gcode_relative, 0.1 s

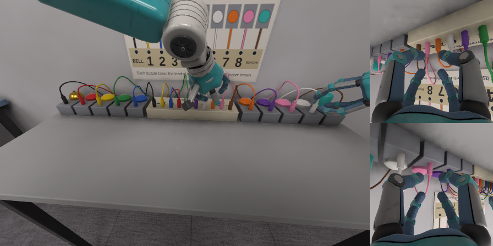R 516 -404 112, 66 36 -66, 3 87 50, 36, tips 0 -25 124, 25 0 124, 0 24 123, -24 0 124. L 541 -84 120, 55 -39 -74, -3 88 -48, 35, tips 0 24 123, 24 0 123, 0 -24 123, -25 0 123. Base. Head 0 35. Camera 165 0 278, 82 0 -57, 0 -100 0

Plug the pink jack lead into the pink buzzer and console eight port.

T1 G91 G1 X-8.7 Y0.4 Z11.9 A0.0 B0.0 C0.0 S35.1
T2 G91 G1 X-7.2 Y13.7 Z12.6 A0.0 B0.0 C0.0 S34.5
